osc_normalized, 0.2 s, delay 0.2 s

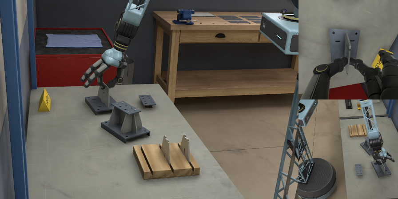R 806 -172 102, 32 4 -95, 86 40 31, 0, tips 0 -12 175, 30 97 176, 0 8 177, -30 97 176. Camera 634 1541 722, -1 -93 -37, -100 -1 5

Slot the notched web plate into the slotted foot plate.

[0.016, 0.005, -0.002, -0.015, 0.043, 0.002, 1.00, 0.000, 0.000, 0.000, 0.000, 0.000, 0.000, 0.000, 0.000, 0.000, 0.000, 0.000, 0.000]
